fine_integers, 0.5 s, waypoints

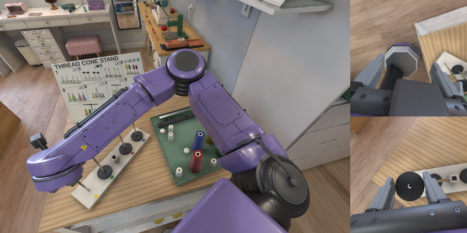R 470 64 176, 52 17 -84, 31 -95 0, 57. L 427 278 228, 0 0 -100, 56 -83 0, 94. Base. Camera 109 -53 640, 50 -45 -74, -67 -74 0
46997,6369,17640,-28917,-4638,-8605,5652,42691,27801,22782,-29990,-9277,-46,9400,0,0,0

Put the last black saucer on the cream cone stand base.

47044,6321,9041,-28914,-4647,-8609,4662,42695,27792,22782,-29989,-9276,-46,9400,7,2,1
